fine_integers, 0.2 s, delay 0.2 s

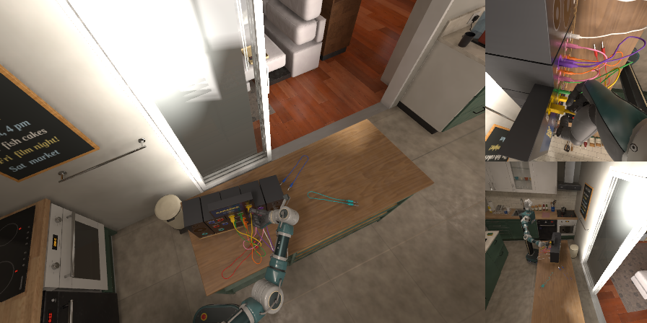R 598 -353 1149, 31 95 3, -13 7 -99, 11, tips 17 28 106, 18 64 108, 6 44 71, -10 40 62, -22 39 56. Base. Camera 235 -470 2213, 53 11 -84, -2 -99 -14
59849,-35256,114872,-15035,3540,-1297,1130,1684,2769,10616,1818,6419,10757,616,4378,7106,-987,4001,6238,-2161,3911,5565,0,0,0

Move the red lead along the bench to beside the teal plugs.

58011,-37999,114823,-15039,3498,-1269,1939,1656,2286,10698,1661,7073,10740,570,4371,7344,-996,4022,6582,-2121,3878,5925,-2,1,-10
